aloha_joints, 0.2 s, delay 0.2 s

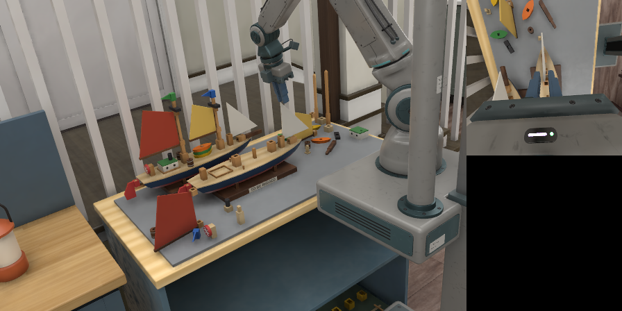R joints -34 24 -33 109 1 51 94, 521 19 245, 0 -20 -98, -100 2 0, 14. Torso joints 569. Base. Camera -566 868 703, 78 -46 -42, -55 -82 -13
[-0.596, 0.426, -0.568, 1.895, 0.023, 0.896, 1.640, 0.13, 0.569, 0.000, 0.000, 0.000]

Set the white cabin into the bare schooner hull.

[-0.517, 0.377, -0.597, 1.903, 0.002, 0.914, 1.540, 0.13, 0.569, 0.000, 0.000, 0.000]
